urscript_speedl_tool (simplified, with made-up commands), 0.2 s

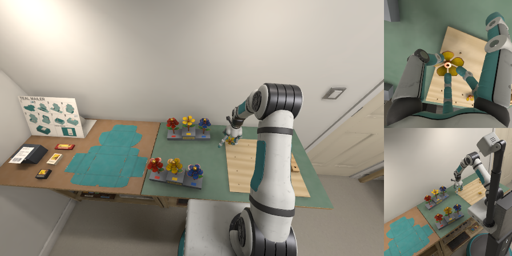R 268 811 578, 0 100 0, 78 0 -62, 38, tips 0 -26 146, 98 -32 140, 16 22 147, -16 22 146, -97 -32 140. Base. Camera 894, 0 76 64, 100 0 0

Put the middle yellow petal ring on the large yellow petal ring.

speedl(in_tool([-0.054, -0.148, -0.171, 0.00, 0.01, -0.29]), a=5)
rq_move(217)
set_thumb([0.000, 0.000, 0.000])
set_index([0.000, 0.000, 0.000])
set_middle([0.000, 0.000, 0.000])
set_ring([0.000, 0.000, 0.000])
set_little([0.000, 0.000, 0.000])
set_base([0.000, 0.000, 0.00])
